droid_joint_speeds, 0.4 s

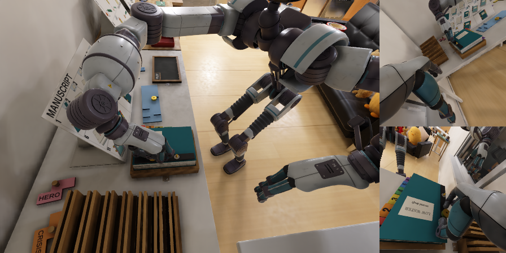R joints 131 6 -98 63 -43 83 92, 742 186 81, -2 3 -100, -77 63 3, 18, tips 24 31 133, 25 85 135, 9 54 84. L joints 95 116 -56 132 107 -49 -5, 475 478 157, 0 0 -100, -92 39 0, 119, tips 22 14 152, 30 -130 154, 6 -130 154. Torso joints 285. Base. Camera 820 481 614, -37 -52 -77, -86 50 8

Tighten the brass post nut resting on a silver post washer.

[0.01, -0.55, -0.09, -0.65, -0.32, 1.18, -1.73, 0.85, 0.000, 0.000, 0.000, 0.001, -0.003, 0.001, 0.000, 0.001, 0.011, 0.00, 0.00, 0.01, 0.00, 0.00, -0.01, 0.01, 0.00, 0.000, 0.000, 0.000, 0.000, 0.000, 0.000, 0.000, 0.000, 0.000, -0.002, 0.000, 0.000, 0.000]
